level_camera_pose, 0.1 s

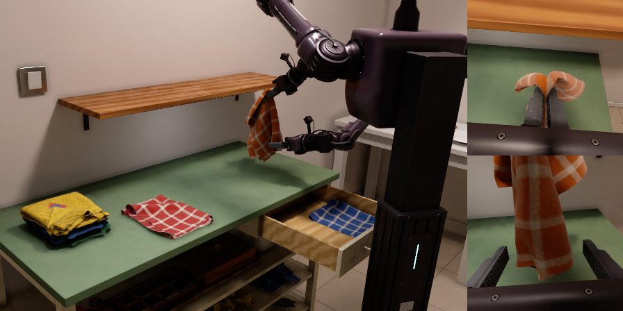R 207 562 1789, -71 24 66, 68 0 73, 98. L 161 382 1821, -58 64 50, 67 3 74, 6. Base. Camera 1492, 1 33 94, 100 -4 0
R552641697429524566568500573098 L540595705442564550567503574006 B500500500

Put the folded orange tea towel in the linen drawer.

R552641697429524566568500573084 L540595705442564550567503574007
